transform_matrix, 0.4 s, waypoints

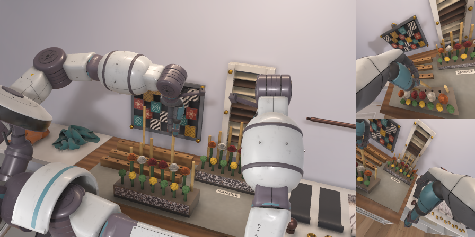R 488 -627 370, 0 0 -100, 100 0 0, 119, tips 21 -14 152, 30 130 154, 6 130 155. L 630 -298 305, -2 -3 -100, -91 -42 3, 0, tips 23 -48 152, 31 -67 150, 6 -69 149. Base. Camera -540 -725 860, 87 31 -38, 36 -93 5
right matrix: 0.000 1.000 0.000 0.488 1.000 0.000 0.000 -0.627 0.000 0.000 -1.000 0.370; gripper: 0.119; thumb: 0.021 -0.014 0.152; index: 0.030 0.130 0.154; middle: 0.006 0.130 0.155
left matrix: 0.416 -0.909 -0.015 0.630 -0.909 -0.415 -0.031 -0.298 0.021 0.027 -0.999 0.305; gripper: 0.000; thumb: 0.023 -0.048 0.152; index: 0.031 -0.067 0.150; middle: 0.006 -0.069 0.149
base: 0.000 0.000 0.000

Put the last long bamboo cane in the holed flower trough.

left matrix: 0.415 -0.909 -0.016 0.618 -0.909 -0.415 -0.030 -0.302 0.020 0.027 -0.999 0.296; thumb: 0.023 -0.051 0.151; index: 0.030 -0.066 0.150; middle: 0.006 -0.067 0.148
